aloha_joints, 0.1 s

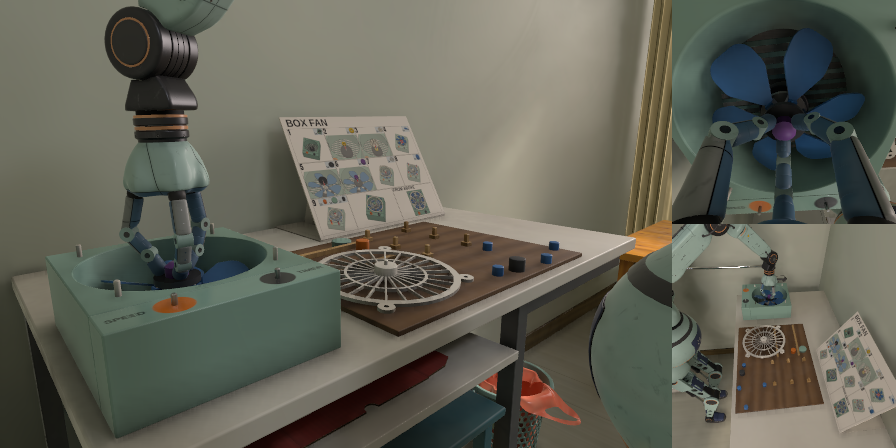R joints -30 45 87 -4 44 159, 481 288 87, -1 0 -100, -59 -81 1, 22, tips 0 -19 146, 16 9 146, -17 9 146. Torso joints 305. Base. Camera -65 481 255, 75 -62 -22, -64 -77 -2
[-0.528, 0.789, 1.517, -0.072, 0.760, 2.779, 0.15, 0.000, -0.019, 0.146, 0.016, 0.009, 0.146, -0.017, 0.009, 0.146, 0.305, 0.000, 0.000, 0.000]

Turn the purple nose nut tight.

[-0.528, 0.789, 1.517, -0.073, 0.760, 2.778, 0.20, 0.000, -0.023, 0.146, 0.019, 0.011, 0.147, -0.021, 0.011, 0.147, 0.305, 0.000, 0.000, 0.000]
